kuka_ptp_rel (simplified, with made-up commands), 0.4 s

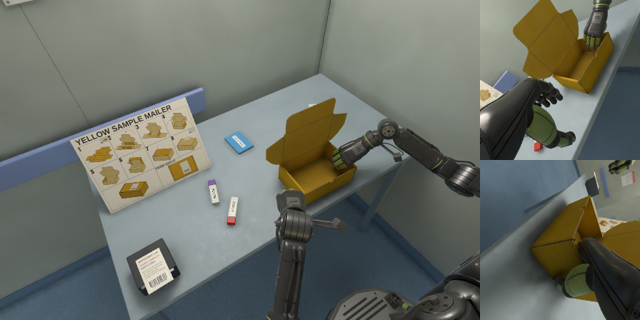R joints 45 22 -31 80 68 -75 -77, 578 -104 804, 42 6 -91, -10 99 2, 6, tips 12 39 123, 18 60 125, 4 59 124, -12 57 121, -27 57 109. L joints 31 63 -16 125 73 -70 8, 441 242 934, 14 -10 -98, -80 57 -18, 63, tips 15 -8 125, 21 -85 126, 4 -86 126, -13 -87 122, -27 -88 109. Torso joints 340. Base. Camera 123 569 1687, 59 -30 -75, -50 -87 -5

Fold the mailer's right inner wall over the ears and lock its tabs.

R: PTP_REL {A1 -0.04, A2 0.04, A3 0.01, A4 0.13, A5 -0.01, A6 -0.01, A7 0.06}
R: GRIP(35.7)
R: SET_thumb({thumb_x 1.8, thumb_y -17.2, thumb_z 1.4})
R: SET_index({index_x 1.2, index_y 12.8, index_z 0.2})
R: SET_middle({middle_x 0.0, middle_y 13.3, middle_z 0.8})
R: SET_ring({ring_x -0.2, ring_y 12.5, ring_z 0.2})
R: SET_little({little_x -0.5, little_y 12.0, little_z 0.0})
L: PTP_REL {A1 -0.07, A2 0.07, A3 0.07, A4 0.09, A5 0.02, A6 0.03, A7 0.04}
L: GRIP(63.4)
